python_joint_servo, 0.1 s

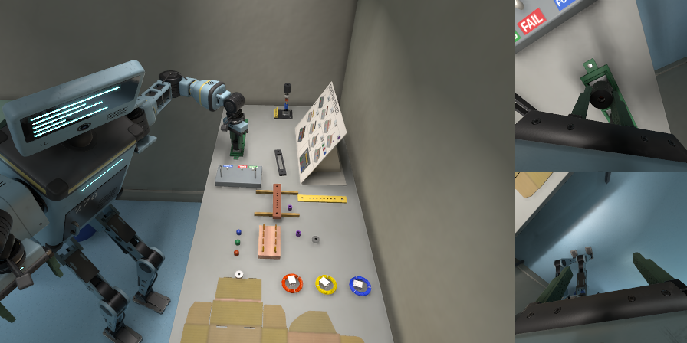R joints 33 116 23 125 126 -94 41, 341 -364 278, 0 0 -100, 0 -100 0, 110. L joints 124 109 -98 112 87 -86 -103, 300 594 50, 0 1 -100, -96 28 0, 34. Torso joints 358. Base. Camera 968 -504 983, -35 67 -65, 89 45 0
right.servo_j([0.575, 2.027, 0.402, 2.178, 2.195, -1.639, 0.714])
right.gripper.move(0.110)
left.servo_j([2.164, 1.906, -1.706, 1.948, 1.514, -1.503, -1.806])
left.gripper.move(0.034)
torso.move(0.358)
base.move(0.000, 0.000, 0.000)

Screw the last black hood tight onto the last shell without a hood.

right.servo_j([0.575, 2.025, 0.401, 2.178, 2.194, -1.640, 0.713])
left.servo_j([2.164, 1.903, -1.706, 1.948, 1.522, -1.505, -2.293])
left.gripper.move(0.031)
